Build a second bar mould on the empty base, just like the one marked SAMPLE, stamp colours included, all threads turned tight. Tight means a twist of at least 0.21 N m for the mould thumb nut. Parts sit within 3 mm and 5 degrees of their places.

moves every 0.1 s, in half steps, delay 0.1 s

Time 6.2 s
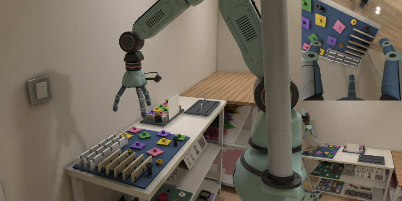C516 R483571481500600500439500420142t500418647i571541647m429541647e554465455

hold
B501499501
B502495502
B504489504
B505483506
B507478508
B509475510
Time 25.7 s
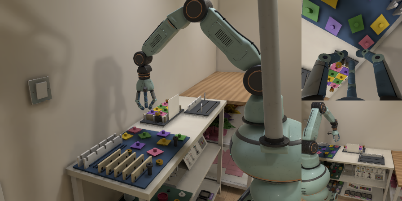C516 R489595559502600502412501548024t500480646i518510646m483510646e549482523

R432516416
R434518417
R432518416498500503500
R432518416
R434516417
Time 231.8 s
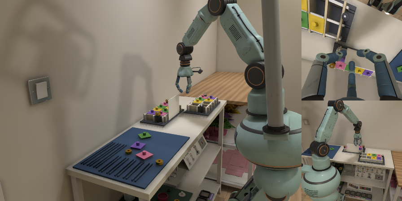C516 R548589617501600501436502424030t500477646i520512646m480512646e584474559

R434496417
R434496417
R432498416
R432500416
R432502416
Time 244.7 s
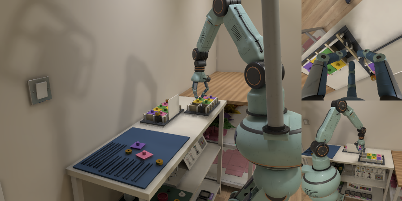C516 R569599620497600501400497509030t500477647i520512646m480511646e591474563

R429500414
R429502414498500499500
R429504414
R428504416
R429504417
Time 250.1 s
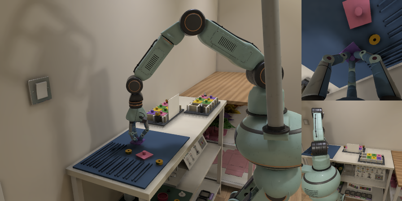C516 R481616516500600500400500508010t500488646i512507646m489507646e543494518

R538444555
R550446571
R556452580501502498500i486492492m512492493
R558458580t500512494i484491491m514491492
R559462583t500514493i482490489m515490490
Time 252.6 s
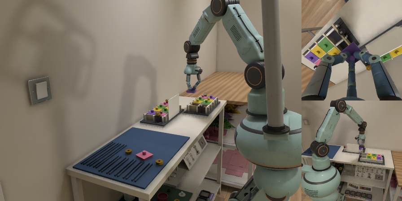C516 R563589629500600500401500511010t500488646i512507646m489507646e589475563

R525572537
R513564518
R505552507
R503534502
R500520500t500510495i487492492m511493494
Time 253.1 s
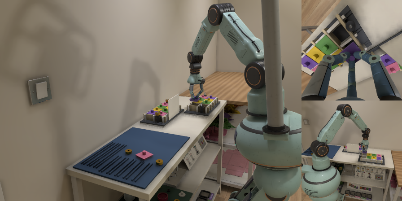C516 R568606637500600501401500512010t500488646i512507646m489507646e588485575

R500510500
R500506500
hold
hold
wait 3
R500502500499502502500
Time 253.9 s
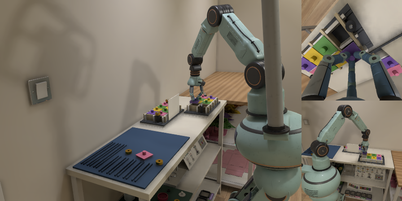C516 R568608637500600501401500512010t500488646i512507646m489507646e588486576

R500502500497504501500
R500504500498506499500
R502506501497506498500
R502508501496504500500
R500510500
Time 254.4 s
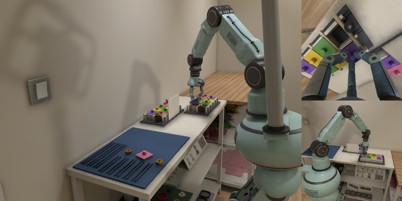C516 R568609637500600499401501516010t500488646i512507646m489507646e588487577

R500510500500502500500
R500510500
R500510500
R500510500
R501510498
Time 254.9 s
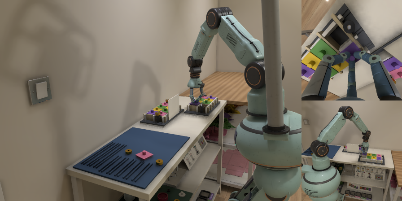C516 R568612637500600498402501517010t500488646i512507646m489507646e587489579

R500510500
R500506500
R500500500i486491492m512492493
Rt500512494i485490490m514491491
hold
hold
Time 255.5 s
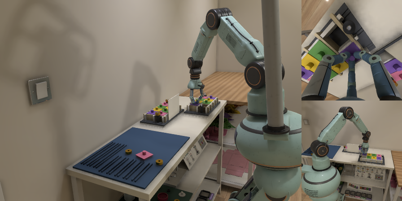C516 R568613637500600498402501517010t500488646i512507646m489507646e587490579

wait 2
Ri485491491m513492492
Rt500506497i493495496m507496496
R500498500t500499500i501500500m499500500
Rt500497500i502501500m498501500
Rt500496500i503502500m496502500
Rt500493500i506503500m494503500
Rm494503500
Ri503502500m497502501
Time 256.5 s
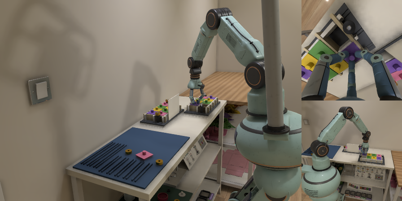C516 R568613637500600498402501517021t500482646i516509646m484509646e587490579

hold
R500498500
R500492500
R500482500t500498500i502501500m498501500
R499470497
R496460491
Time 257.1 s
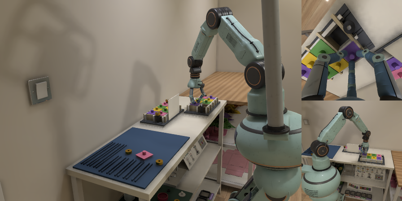C516 R568611637500600498402501517027t500479647i518511646m482511647e587488578

R486462476500502500500
R474468456500506500500
R462478433500508500500
R454486417500508500500
R450494408500508500500
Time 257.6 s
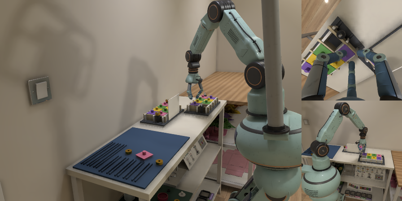C516 R563602627500600499402500521030t500477647i520512646m480512647e586480569

R450500406500510500500
R448504405500510500500
R446506404497510501500
R448506405497510501500
R448506405499510502500
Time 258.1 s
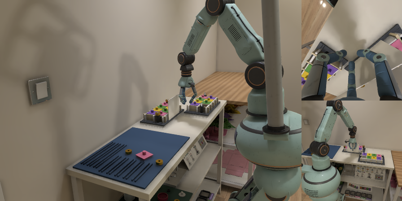C516 R548602601500600499405500530030t500477647i520512646m480512647e581474555

R447508402500510500500
R447508402500510500500
R446508404499510502500
R448506405499510502500
R448506405497510501500
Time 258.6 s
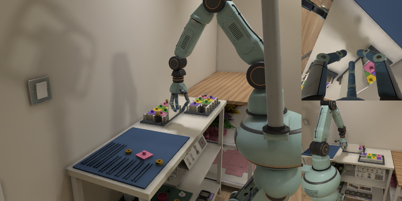C516 R533604574500600500408500539030t500477647i520512646m480512647e575472544

R446506404497510501500
R446508404499510502500
R446508404499510502500
R448508405499510502500
R446508404500510500500
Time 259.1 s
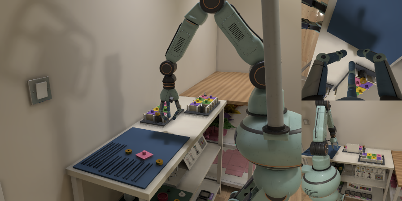C516 R519606548500600500412500548030t500477647i520512646m480512647e567473533

R444508403498510499500
R446508404497510501500
R448506405499510502500
R448506405499508502500
R446508404499508502500
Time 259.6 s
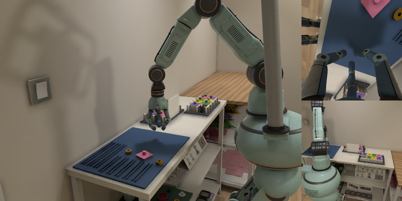C516 R504608521500600501417500556030t500477647i520512646m480512647e558478521

R447510406499510502500
R453514416497510501500
R460518428498508499500
R470524447499506502500
R481528464
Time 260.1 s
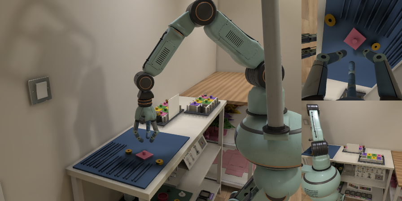C516 R491611497501600500422500563030t500477647i520512646m480512647e549486509

R491524483
R497518496500500500500
R499510502
hold
R502502501
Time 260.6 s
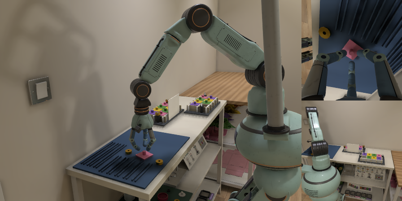C516 R488617492500600500423500564030t500477647i520512646m480512647e545491506

hold
hold
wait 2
R500506500
R500512500
R500518500
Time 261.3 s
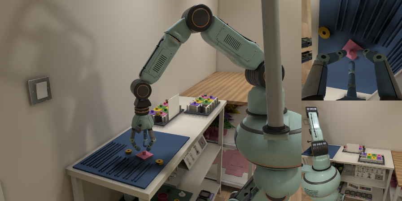C516 R488617492500600500423500564030t500477647i520512646m480512647e545491506

R500520500t500505500i496498500m505497500
R500518500497500501500
R501514498t500505500i496498500
R501506498500500500500t500505500i496497500m505497500
R500502500t500505500i496497500m505497500
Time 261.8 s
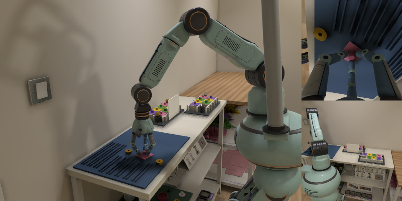C516 R488622492500600499423500564022t500482647i517510646m484509647e543494506

Rt500505500i496497500m505497500
Rt500505500i496498500m505497500
Rt500500499i495498500m501500499
Rt500504498i495498498m506497497
Rt500510495i489493493m513492492
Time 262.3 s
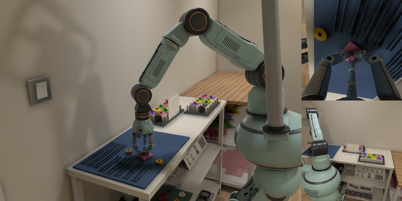C516 R488622492500600500423500564013t500486647i513507648m487507648e543494506

Rt500512494i487492491m516491491
hold
hold
R500492500t500510495i488493493m514492492
R500486500
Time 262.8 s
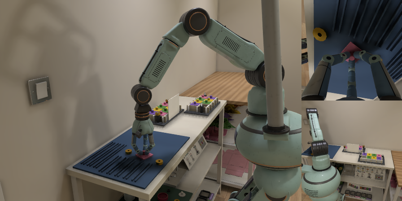C516 R488622492500600500423500564010t500487646i512507646m489507647e543494506

R503478504
R508474511
R518472526500498500500
R529474543
R541478562500496500500
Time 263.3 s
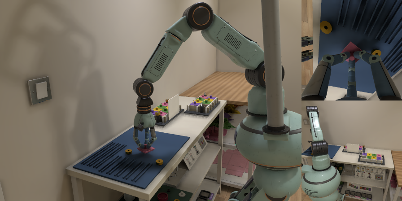C516 R491616496500600500423500563010t500487646i512507646m489507647e547489508

R551484577500494500500
R556488584501494498500
R557488587501494498500
R559490588501494498500t500511494i486491491m516490490
R559490588501494498500t500510495i488492493m514491491
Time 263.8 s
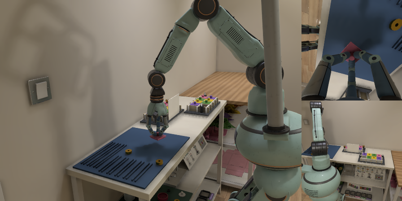C516 R506612518500600499419500559010t500487646i512507646m489507647e556480519

R559490588501494498500t500511494i486491491m516490490
R559490588501494498500t500513493i485490490m518490488
R558490589501494498500t500514492i483489488m519489487
R558490589503494499500i483489489
R559490588503496499500t500514493i483490489
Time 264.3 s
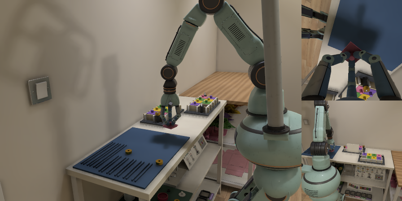C516 R522609542500600499416500554010t500487646i512506646m489506646e566473530

R559490588501496498500
R557490587501494498500
R559490588501494498500
R558490589501494498500
R558492589503494499500
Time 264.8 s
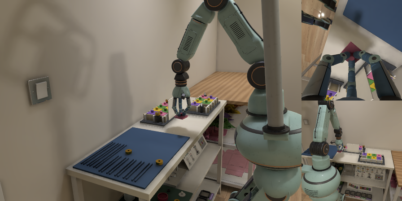C516 R539606567500600499413500550010t500487646i512506646m489506646e575470540

R558490589503494499500
R556490588501494498500
R558490589501494498500
R558492589501494498500
R558490589503494499500
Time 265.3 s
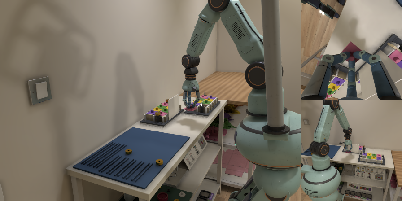C516 R555604591500600500411500545010t500487646i512506646m489506646e583470550

R558490589503494499500
R558492589501494498500
R558492589501494498500
R554494585500494500500
R550498578
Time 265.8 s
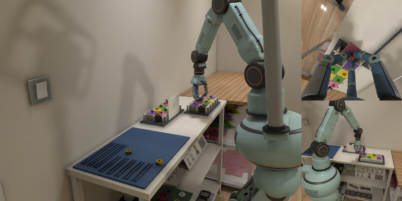C516 R571601615500600500408500539010t500487646i512506646m489506646e590473561

R545506566503496499500
R534514551t500510495i489492493m513491492
R520520530501498498500t500512494i487491492m515490491
R510526515t500510495i489492493m513492492
R503522506
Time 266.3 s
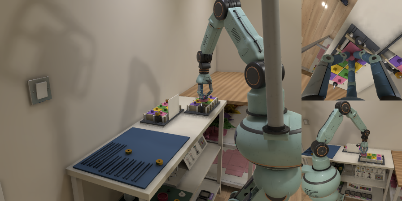C516 R581605629500600500407500537010t500487646i512506646m489506647e594478571

R499516502
hold
R500504500
R500502500
hold
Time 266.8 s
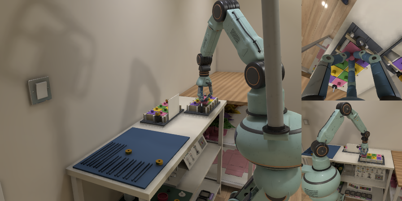C516 R581608630500600500407500537010t500487646i512506646m489506647e593481573

hold
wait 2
R500500500500498500500
R500502500502496501500
R500504500503494499500
R499506502504494497500
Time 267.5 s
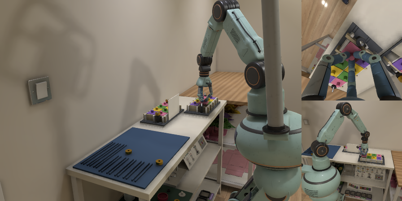C516 R581608629500600501406500535010t500487646i512506646m489506647e593481573

R499508502501496498500
R500510500500498500500
R500510500
R501510498
R500510500
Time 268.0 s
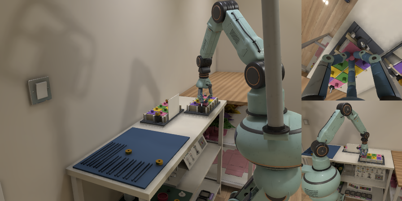C516 R580611630501600502405500532010t500487646i512506646m489506647e593482574

R500510500
R500510500
R500508500
R500506500
hold
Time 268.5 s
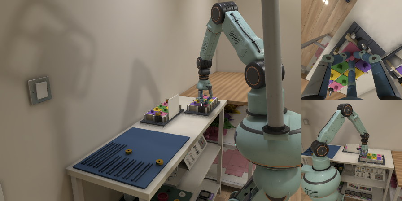C516 R581613630501600502405500532010t500487646i512506646m489506647e592483575

hold
Rt500509496i490494495m510493494
R500500500t500503499i497498498m504497498
Rt500499500i501500500m499501500
R500500500t500497500i503501500m497502500
Rt500495500i504502500m496502500
Rt500493500i506504500m493504500
Ri504503500m495503500
Rt500497500
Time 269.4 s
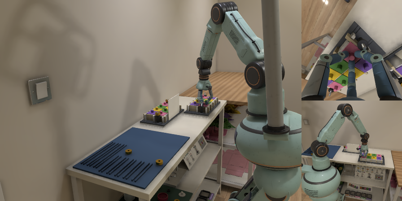C516 R581613630501600502405500532020t500482647i516508646m485509647e592483575

R500498500
R500492500
R500482500t500494500i505503500m495503500
R500468500t500491500i508505500m493504500
R499458497t500492500
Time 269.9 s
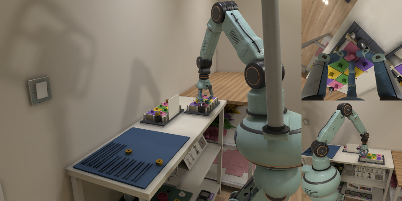C516 R580611630501600502405500532028t500478647i519511646m481511647e592482574

R489458487500496500500
R478464474498490499500
R461472455498484499500m499501500
R447480439500478500500
R438490427500474500500
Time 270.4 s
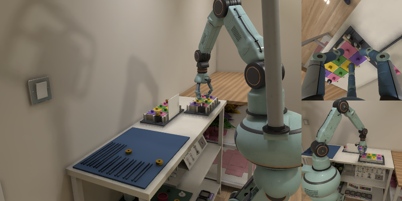C516 R576601624501600502403500525044t500470647i526515646m474515647e592475566

R433496419497472501500
R431502418497472501500
R431504418499472502500
R429506417499470502500
R429508417497470501500
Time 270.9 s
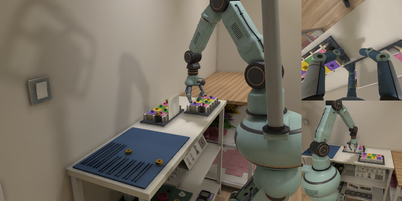C516 R557600602500600502400500499045t500470647i526515646m474515647e586471554

R431508418497472501500
R431508418499472502500
R430508415499472502500
R429508417497472501500
R429508417498470499500
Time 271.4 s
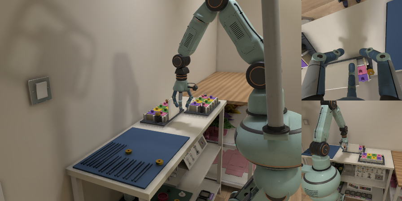C516 R538602579500600502404500472045t500470647i526515646m474515647e578470544

R429508417499470502500
R431506418499472502500
R431506418497472501500
R429508417497470501500
R428508419497472501500
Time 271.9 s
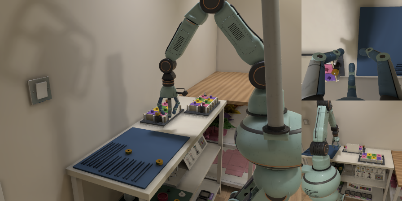C516 R518604556500600502415501447045t500470647i526515646m474515647e568473536

R429508417497472501500
R429508417499470502500
R429510417499470502500
R431512418499472502500
R433512419497472501500
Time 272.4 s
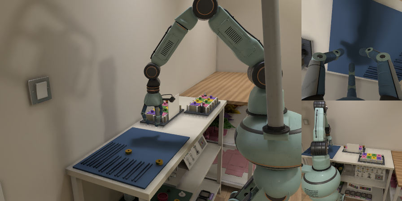C516 R499606533500600501434501425045t500470647i526515646m474515647e557480526

R429514417497472501500
R431518418500472500500
R435522420500472500500
R440524427499474502500
R447526439499478502500
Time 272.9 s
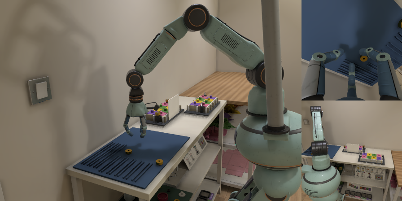C516 R480611511501600501456501410045t500470647i526515646m474515647e545491515

R463530456499484502500
R478532474499490502500
R488526489
R497518498
R500510500
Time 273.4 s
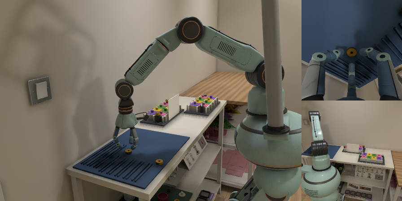C516 R471618500500600500468500405045t500470647i526515646m474515647e538502510

R500504500
R500502500
hold
hold
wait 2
R500506500
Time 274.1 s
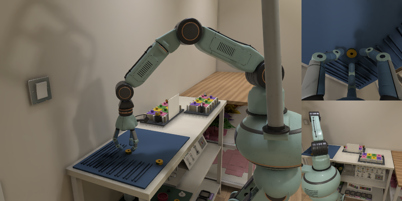C516 R471620500500600500468500405045t500470647i526515646m474515647e537503510

R502510501498500499500
R502516501
R500520500t500505500i496498500m505497500
R500518500
R500512500t500505500
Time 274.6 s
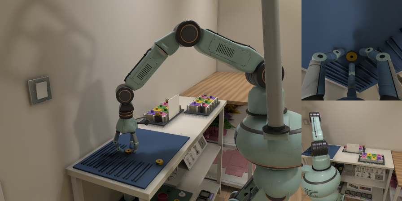C516 R471624500500600499468500405041t500472647i525514646m476514647e536505510

R500506500t500505500i496498500m505497500
Rt500505500i497498500m505497500
Rt500505500i497498500m505497500
Rt500505500i496498500m501499499
Rt500501500i496498500
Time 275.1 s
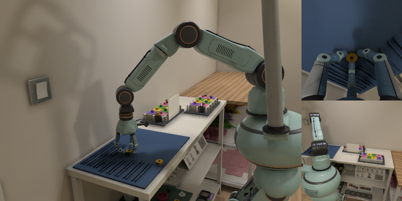C516 R471625500500600499468500405028t500479647i520512646m482511647e536506510

Rm500500499
Rt500503499i498498499m504497499
Rt500509497i493495496m511494496
Rt500511495i490494494m513492494
Ri490494495
Rt500510495i490494495
R500494500t500510496i490493495
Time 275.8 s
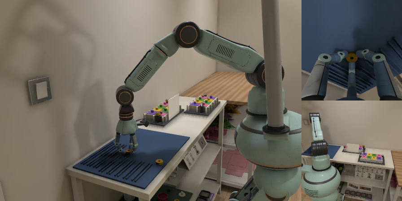C516 R471625500500600499468500405024t500481646i517511646m483510646e536506510

R500486500m512492494
R500476500t500511496i489493495
R501466503t500511495m512491493
R508454514m513491493
R518446529t500512495i488492494
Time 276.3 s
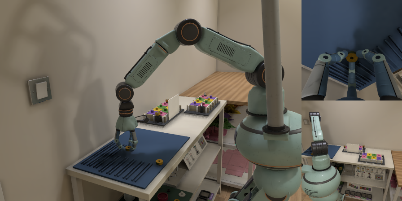C516 R471620501500600499468499405024t500481647i517511646m483510646e537503510

R533446548i487492493m514490492
R545450566t500513494i486491493m515489492
R551456577
R555464583501500498500
R557470587
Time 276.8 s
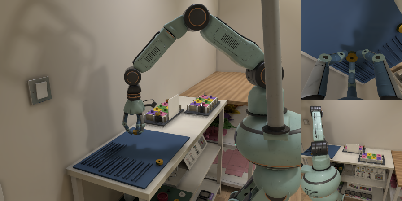C516 R481606515499600499468499405023t500481647i517510646m483510646e547488518

R557472587
R555476586
R557480587
R557482587
R558482585
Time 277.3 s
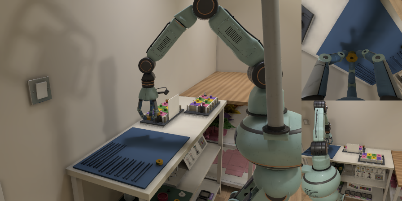C516 R497599539500600499468499405023t500481647i517510646m483510646e559478529

R557484587
R557486587
R557486587
R559486588
R559488588
